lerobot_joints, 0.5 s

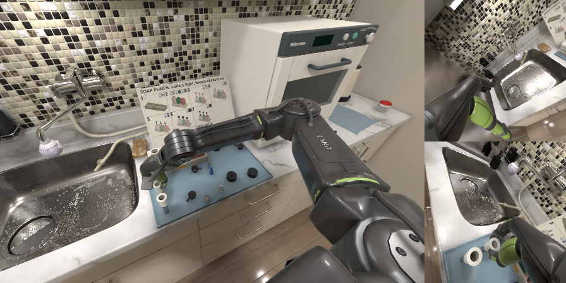R joints 87 36 -96 115 56 -58 52, 459 -34 943, 0 0 -100, 80 60 0, 16, tips 15 31 124, 24 64 125, 6 62 125, -10 41 63, -21 40 57. L joints 11 107 31 102 105 -91 21, 364 422 1268, 0 0 -100, -100 0 0, 96, tips 15 12 123, 21 -106 124, 4 -106 125, -13 -107 122, -28 -104 102. Torso joints 428. Base. Head -28 41. Camera 97 -38 1406, 66 -36 -66, -47 -88 0
{"right_j1.pos": 87.2, "right_j2.pos": 36.3, "right_j3.pos": -96.1, "right_j4.pos": 114.7, "right_j5.pos": 56.3, "right_j6.pos": -58.3, "right_j7.pos": 51.8, "right_grip.pos": 17, "right_thumb_x.pos": 15.2, "right_thumb_y.pos": 31.4, "right_thumb_z.pos": 124.0, "right_index_x.pos": 23.8, "right_index_y.pos": 63.7, "right_index_z.pos": 125.3, "right_middle_x.pos": 6.4, "right_middle_y.pos": 62.0, "right_middle_z.pos": 125.1, "right_ring_x.pos": -9.8, "right_ring_y.pos": 40.7, "right_ring_z.pos": 63.1, "right_little_x.pos": -21.4, "right_little_y.pos": 39.5, "right_little_z.pos": 57.4, "left_j1.pos": 10.8, "left_j2.pos": 106.5, "left_j3.pos": 31.3, "left_j4.pos": 102.4, "left_j5.pos": 105.4, "left_j6.pos": -90.7, "left_j7.pos": 20.5, "left_grip.pos": 100, "left_thumb_x.pos": 15.0, "left_thumb_y.pos": 12.0, "left_thumb_z.pos": 123.1, "left_index_x.pos": 21.1, "left_index_y.pos": -105.6, "left_index_z.pos": 124.2, "left_middle_x.pos": 4.0, "left_middle_y.pos": -106.2, "left_middle_z.pos": 125.3, "left_ring_x.pos": -12.6, "left_ring_y.pos": -106.9, "left_ring_z.pos": 121.5, "left_little_x.pos": -28.1, "left_little_y.pos": -104.4, "left_little_z.pos": 102.2, "t1.pos": 428.5, "forward.pos": 0.0, "left.pos": 0.0, "turn_left.pos": 0.0, "pan.pos": -28.0, "tilt.pos": 41.1}

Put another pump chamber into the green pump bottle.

{"right_j1.pos": 94.7, "right_j2.pos": 38.5, "right_j3.pos": -92.2, "right_j4.pos": 111.2, "right_j5.pos": 69.6, "right_j6.pos": -60.4, "right_j7.pos": 42.6, "right_grip.pos": 2, "right_thumb_x.pos": 15.6, "right_thumb_y.pos": 39.2, "right_thumb_z.pos": 122.1, "right_index_x.pos": 23.3, "right_index_y.pos": 60.4, "right_index_z.pos": 124.5, "right_middle_x.pos": 6.3, "right_middle_y.pos": 57.9, "right_middle_z.pos": 123.6, "right_ring_x.pos": -9.8, "right_ring_y.pos": 41.2, "right_ring_z.pos": 58.2, "right_little_x.pos": -20.8, "right_little_y.pos": 39.8, "right_little_z.pos": 53.6, "left_j1.pos": 10.7, "left_j2.pos": 106.5, "left_j3.pos": 31.2, "left_j4.pos": 102.6, "left_j5.pos": 105.3, "left_j6.pos": -90.6, "left_j7.pos": 20.6, "left_grip.pos": 100, "left_thumb_x.pos": 15.0, "left_thumb_y.pos": 12.0, "left_thumb_z.pos": 123.1, "left_index_x.pos": 21.1, "left_index_y.pos": -105.6, "left_index_z.pos": 124.2, "left_middle_x.pos": 4.0, "left_middle_y.pos": -106.2, "left_middle_z.pos": 125.3, "left_ring_x.pos": -12.6, "left_ring_y.pos": -106.9, "left_ring_z.pos": 121.5, "left_little_x.pos": -28.1, "left_little_y.pos": -104.4, "left_little_z.pos": 102.2, "t1.pos": 429.3, "forward.pos": 0.0, "left.pos": 0.0, "turn_left.pos": 0.0, "pan.pos": -28.0, "tilt.pos": 41.1}
